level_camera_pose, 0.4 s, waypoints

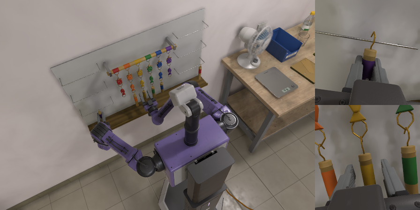R -206 1265 1020, -44 -26 86, 89 0 45, 51. L -505 1289 877, -20 -26 95, 98 0 21, 21. Base. Camera 1445, -7 81 58, 100 9 0
R449816505456474586589500545051 L374822469480474595598500521021 B500500500

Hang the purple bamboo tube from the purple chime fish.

R453816497456474586589500546051 L384821460480474594598500521016
